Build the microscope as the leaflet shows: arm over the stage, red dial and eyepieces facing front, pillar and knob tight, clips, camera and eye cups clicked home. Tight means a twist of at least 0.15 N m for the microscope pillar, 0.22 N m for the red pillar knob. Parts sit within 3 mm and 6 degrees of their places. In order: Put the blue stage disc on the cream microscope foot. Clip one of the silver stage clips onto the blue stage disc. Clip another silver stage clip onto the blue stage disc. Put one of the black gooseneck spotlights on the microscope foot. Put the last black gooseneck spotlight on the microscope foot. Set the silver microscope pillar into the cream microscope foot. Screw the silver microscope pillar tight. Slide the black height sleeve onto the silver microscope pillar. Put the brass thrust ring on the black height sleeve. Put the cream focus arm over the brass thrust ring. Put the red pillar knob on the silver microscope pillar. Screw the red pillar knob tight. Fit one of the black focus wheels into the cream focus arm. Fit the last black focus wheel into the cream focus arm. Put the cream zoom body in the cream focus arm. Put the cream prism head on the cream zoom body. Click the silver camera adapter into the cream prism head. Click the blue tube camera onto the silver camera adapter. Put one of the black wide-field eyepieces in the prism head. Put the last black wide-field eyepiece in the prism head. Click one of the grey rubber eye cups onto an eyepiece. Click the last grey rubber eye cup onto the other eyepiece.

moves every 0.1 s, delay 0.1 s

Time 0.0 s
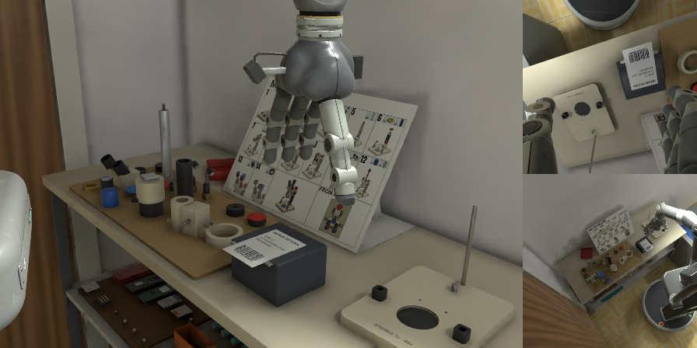C519 R517557426500600500466500594152t500408676i530590678m500590678r470590678e445437381

hold
Ri500503499r500503499
Ri500513494r500513494
Ri500520490r500520490
Ri500528483r500528483
Ri500522485r500522485
Ri500512491r500512491
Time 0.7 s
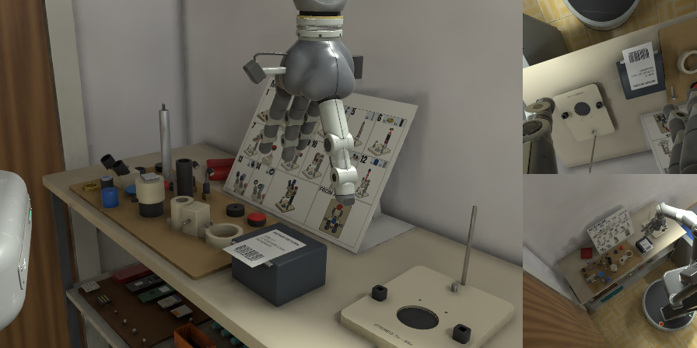C519 R517557426500600500466500594152t500407676i530615665m500590678r470615665e445437381

Ri500506495r500506495
Ri500503497r500503497
Rt500501500m500499500
R497494504500501500500t500509500m500491500
R492485510500502500500t500512500m500488500
R483485521500504500500t500511499m500489499
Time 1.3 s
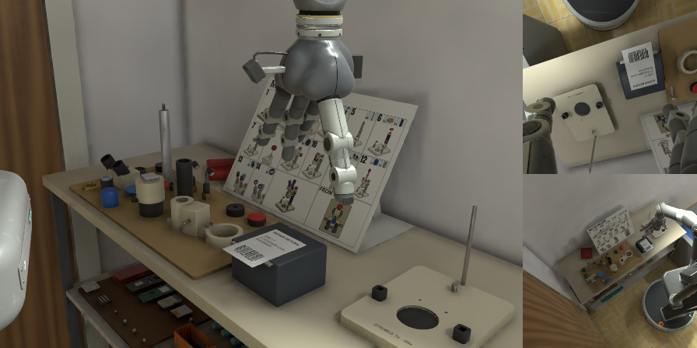C519 R517556426500600500467500594152t500410676i530621660m500587679r470621660e445437381

R473494534500507500500t500509499m500490499
R467501542500508500500t500508500m500489500
R465502545500508500500t500507500m500488500
R465502544500509500500t500507500m500488500
R465502544501509500500t500507500m500488500
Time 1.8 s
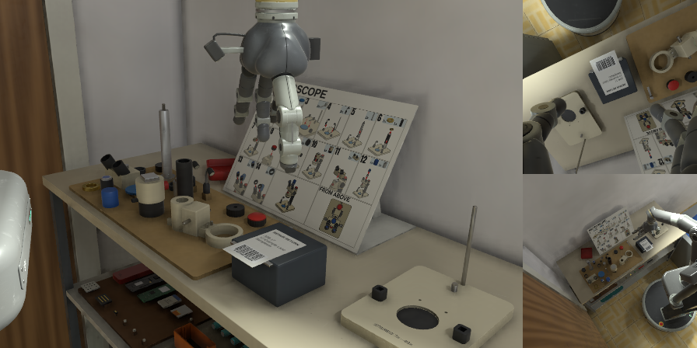C519 R502553445500600500479500598120t500425676i530621660m500568678r470621660e440436385

R465502545501509500500t500507500m500488500
R465501544501508500500t500508500m500488500
R465501544501508500500t500509500m500488500
R465502544501509500500t500510500m500488500
R465502544501509500500t500510500m500488500
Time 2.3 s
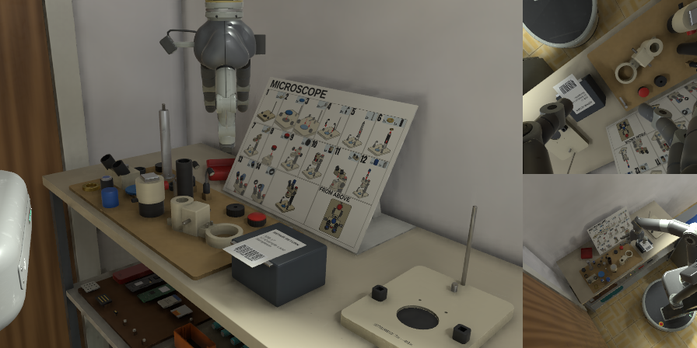C519 R483554470501600500496500600091t500435676i530621660m500550678r470621660e438438394

R465502544501508501500t500510500m500490500
R465502544501508501500t500509500m500495500
R466502545501509500500t500509500m500496500
R465501545501509500500t500511500m500498500
R465501544501508500500t500512500
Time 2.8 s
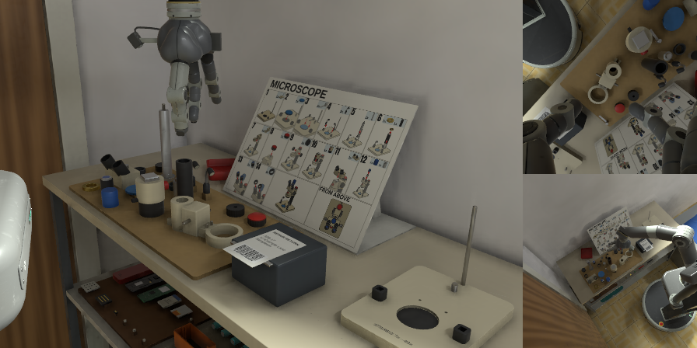C519 R464555495500600500514500599066t500448676i530621660m500538678r470621660e437444409

R465502543501508500500t500500499m500498500
R465502544502509500500t500508498i500502498m500486497r500502498
R465502545502509500500t500505500i500504497m500500499r500504497
R466502544501508500500t500509499i500502498m500491498r500502498
R466505543501508500500t500503500i500504496m500507501r500504496
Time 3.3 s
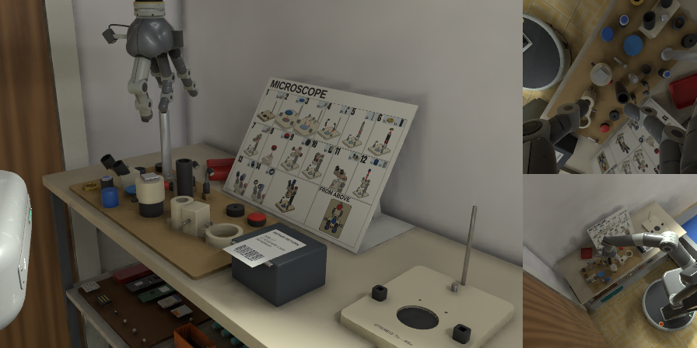C519 R444556520501600501531499595047t500459675i530621660m500529677r470621660e432454426

R467509542501508500500t500501500i500502498r500502498
R473517534501507500500
R482528523502504500500m500503501
R491531512502502500500
R498526504
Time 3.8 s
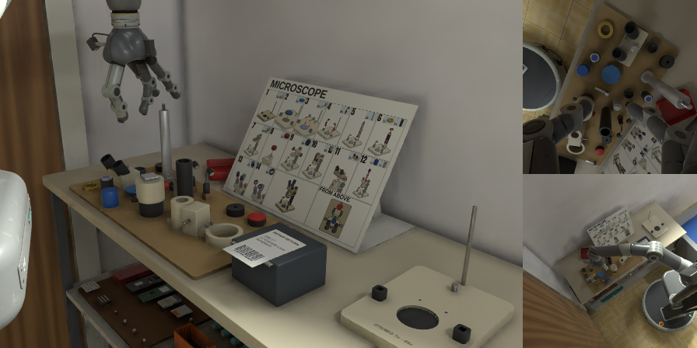C519 R428564540501600501543499590050t500462675i530624657m500535678r470624657e425470443

R500516500
R500506499
hold
hold
R501502500
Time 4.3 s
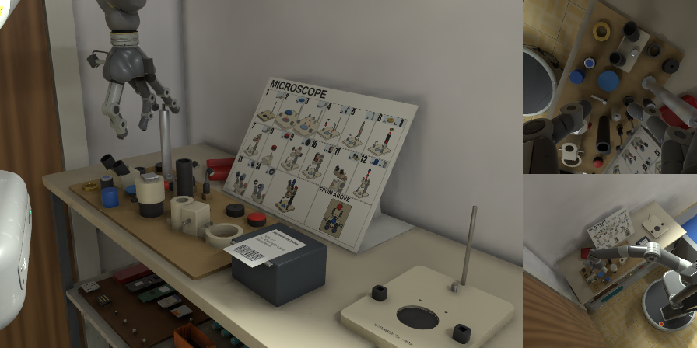C519 R427572541501600502544498590051t500462675i530624657m500536678r470624657e425473445

R501513500
R500525500
R500533500
R500535500
R500536500
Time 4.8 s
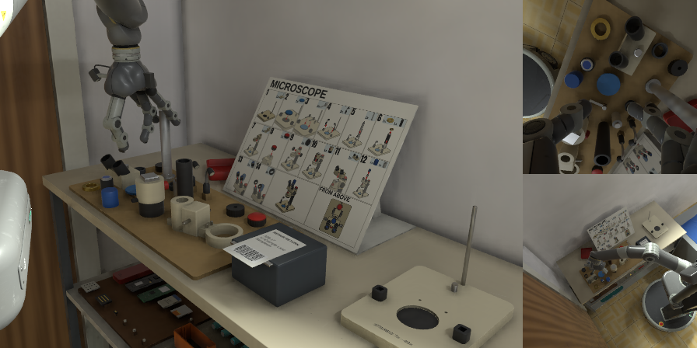C519 R428582541501600502544498590051t500462675i530624657m500536678r470624657e426477447

R500536500
R500535499
R500531499
R500525500
R500517500
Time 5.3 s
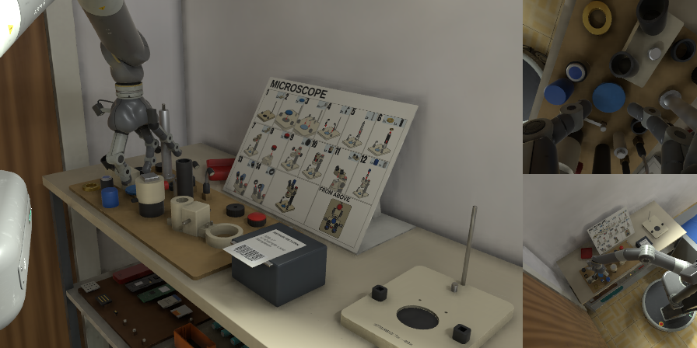C519 R428601541501600502544498590051t500462675i530624657m500536678r470624657e427486452

R500508500
hold
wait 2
R500500499
Rt500508500m500491500
Rt500502500m500495499
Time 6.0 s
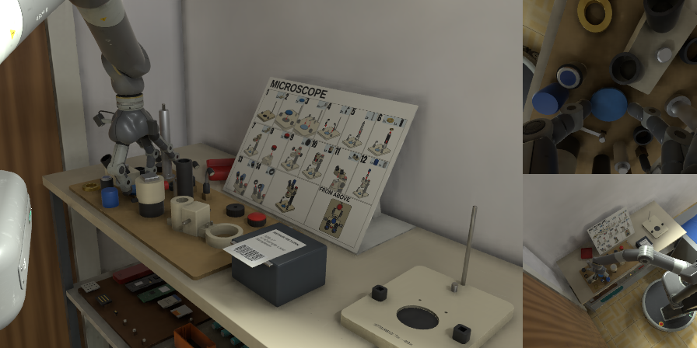C519 R428606541501600502544497590051t500462675i530624657m500536678r470624657e427488453

Rt500512497i500495504m500481494r500495504
Rt500512497i500493506m500483495r500493506
Ri500493506m500485496r500493506
Rt500511498i500493506m500486497r500493506
Rt500511497i500493505m500485495r500493505
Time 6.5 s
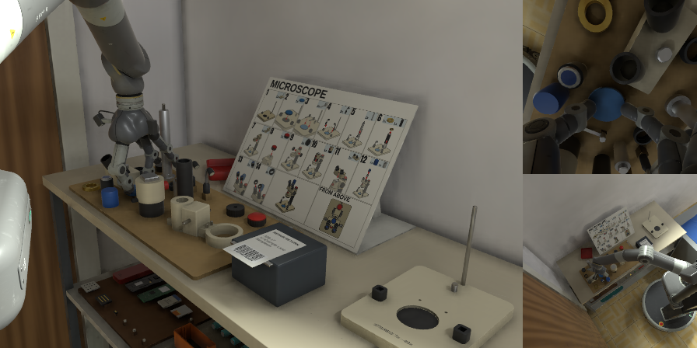C519 R428606541501600502544498590034t500468675i530619662m500526676r470619662e427488453

Rt500512497i500495503m500484495r500495503
Ri500497502m500482494r500497502
R500495500t500513496i500497502m500481493r500497502
R500484500
R500468500t500515496i500496502m500479492r500496502
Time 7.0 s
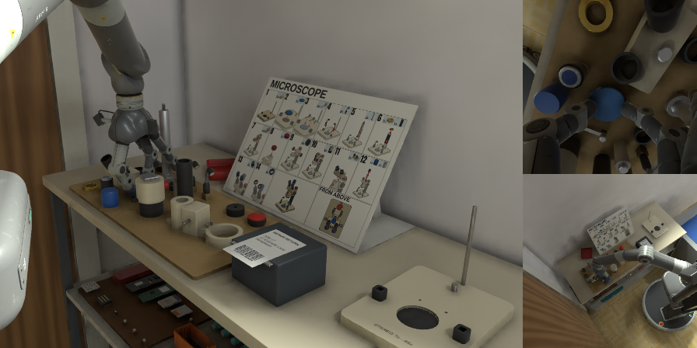C519 R427605541501600502544498590034t500469675i530612667m500526677r470612667e427488453

R500454500
R500446500t500516495i500497502m500477491r500497502
R500442500t500517495m500476491
R500440500t500518494i500498502m500474490r500498502
R500440500
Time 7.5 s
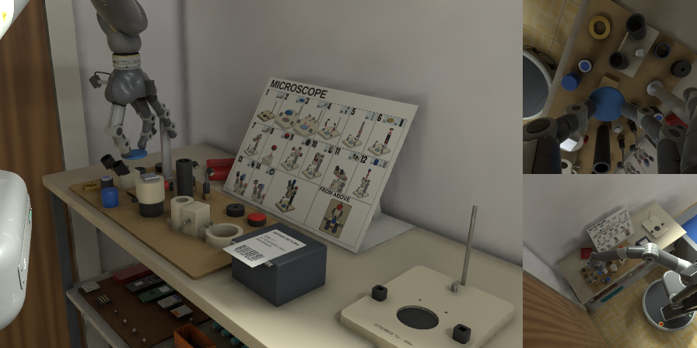C519 R428580541501600503544497590034t500469675i530607670m500526677r470607670e426475446

R504443496t500519494i500497501m500472489r500497501
R512447489t500520493i500499500m500471488r500499500
R523462478499499500500t500521493i500498501m500470487r500498501
R534486467499498500500
R541504461499498500500t500522492i500497502m500468486r500497502
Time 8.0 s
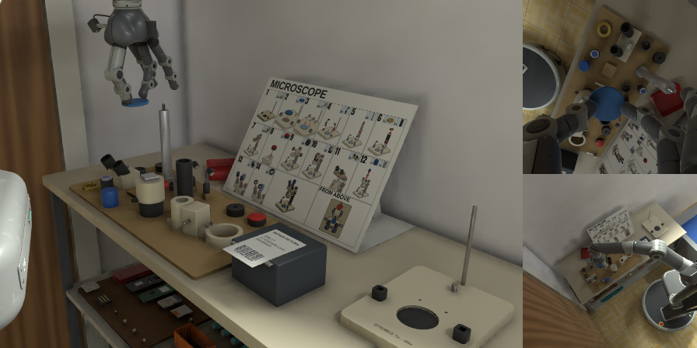C519 R433551536501600503543497590033t500469675i530604671m500526677r470604671e426463437

R543512459499498500500t500523492m500467485
R541514459
R541514459499498500500t500524491i500497501m500465484r500497501
R541514460t500525491m500464483
R542514460500498500500t500526490i500497501m500463482r500497501
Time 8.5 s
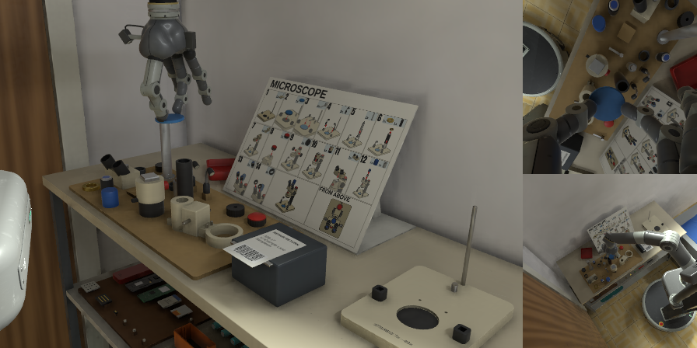C519 R455557513501600502540497592033t500469675i530601673m500526677r470601673e435452422

R542514460
R541514459499499500500t500527490i500498501m500461481r500498501
R541514459499498500500t500528489m500460480
R541514460500498500500
R541514460500498500500t500529488i500498501m500459479r500498501
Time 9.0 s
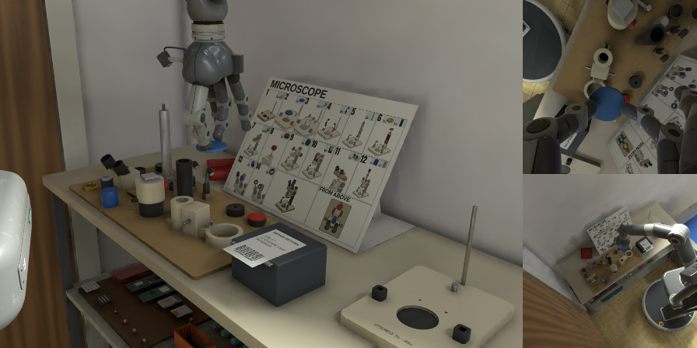C519 R478565491501600502536498593033t500469675i530598675m500526677r470598675e443447411

R541514460
R542514460499499500500
R542514460499498500500
R541514459500498499500
R541514459500498499500
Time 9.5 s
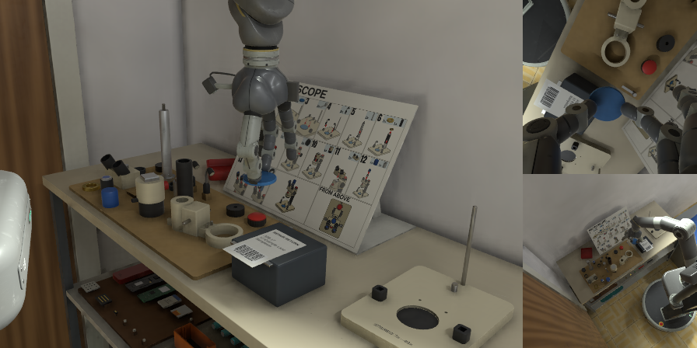C519 R501573469500600502533498594033t500469675i530596676m500526677r470596676e453447403

R541514460
R542515461500499500500
R541515460500498500500
R541514459500498499500
R541514459500498499500
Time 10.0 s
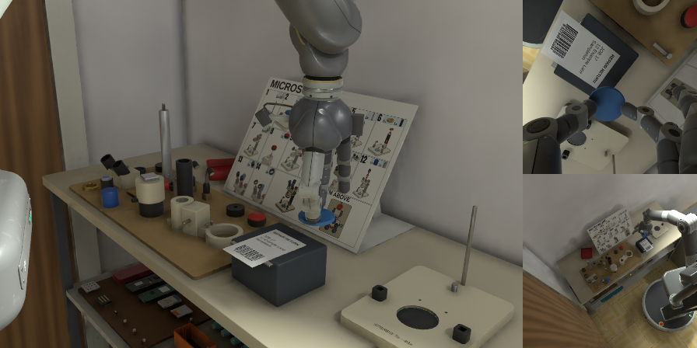C519 R524581446500600502530498595033t500469675i530596676m500526677r470596676e464451395

R541514459
R542514460500499500500
R541515460500498500500
R537519464500498499500
R529524471
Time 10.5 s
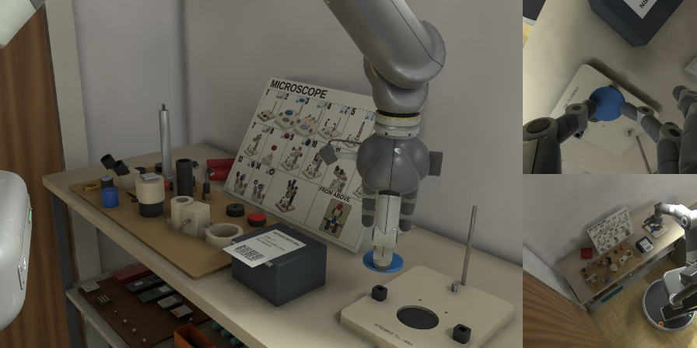C519 R547589424500600502526498596033t500469675i530596676m500526677r470596676e478459386

R519527481500499499500
R510525491
R503518497
R500508500
hold
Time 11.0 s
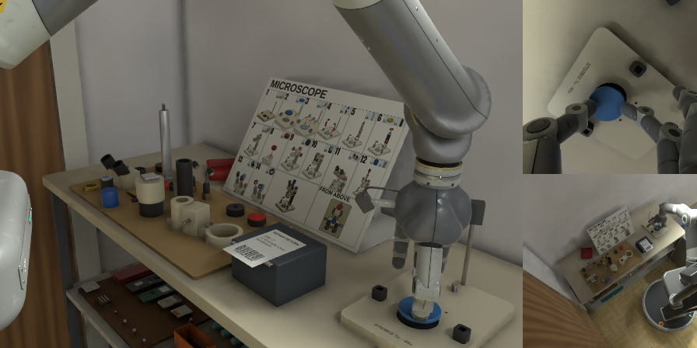C519 R557602414500600502525498597033t500469675i530596676m500526677r470596676e487469383

hold
hold
R500500501
R500502503499500501500
R500503503498500502500
R500503503498500502500
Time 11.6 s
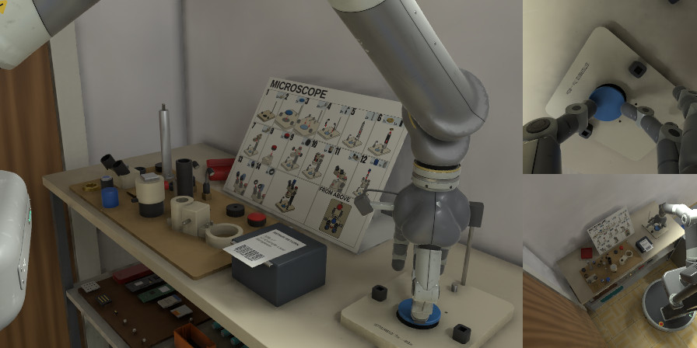C519 R557603415500600502525498597033t500469675i530596676m500526677r470596676e488469384

R500503502
R500504501500500501500
R501504500
R501504500
R500503500
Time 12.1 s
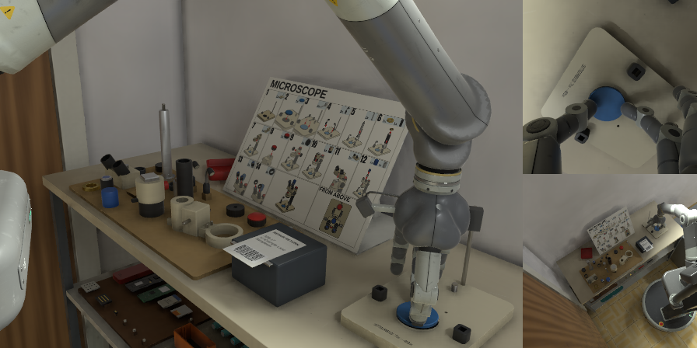C519 R557605416498600500525500597033t500469675i530596676m500526677r470596676e489472386

R499502500
hold
hold
Rt500528489
Rt500521493i500507497m500470487r500507497
Rt500505498i500517491m500492497r500517491
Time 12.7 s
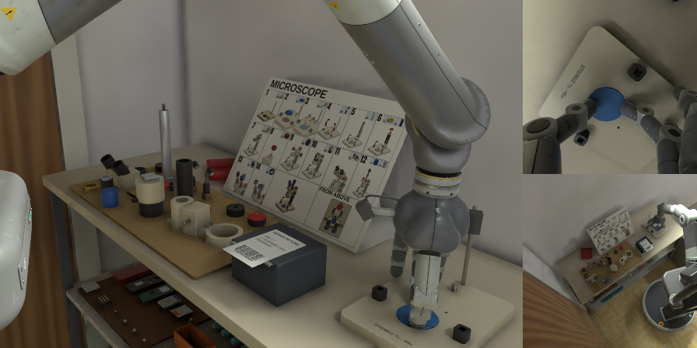C519 R557606416498600500525500597033t500469675i530596676m500526677r470596676e489472386

Rt500494501i500522487m500508501r500522487
Rt500492501i500518488m500511501r500518488
Rt500491501i500511491m500513501r500511491
Rt500492501i500507494r500507494
Rt500495500i500505496m500506500r500505496
